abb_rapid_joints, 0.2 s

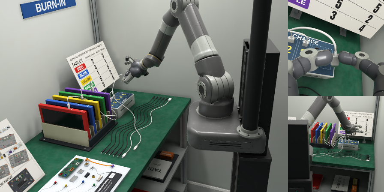R joints 59 36 7 110 -40 -30 95, 575 -519 212, 74 -39 -55, -16 -90 41, 8, tips 0 -17 159, 30 95 176, 0 14 161, -30 94 176. Torso joints 785. Base. Camera 108 1139 854, 19 -89 -41, -98 -18 -6
MoveAbsJ [58.8,35.6,7.0,109.6,-40.1,-29.8,94.6], vmax, fine, tool0;
g_MoveTo 7.8;
Set_thumb [0.0,-17.5,158.8];
Set_index [30.3,95.4,176.0];
Set_middle [0.0,13.6,160.7];
Set_ring [-30.3,94.2,176.3];
Set_torso [784.6];
Set_base [0.0,0.0,0.0];

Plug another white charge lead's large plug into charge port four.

MoveAbsJ [62.6,46.1,9.5,105.7,-35.3,-47.6,102.9], vmax, fine, tool0;
g_MoveTo 0.0;
Set_thumb [0.0,-3.5,149.7];
Set_index [30.3,95.1,176.1];
Set_middle [0.0,-8.1,147.3];
Set_ring [-30.3,94.9,176.2];
Set_base [0.1,0.0,0.0];
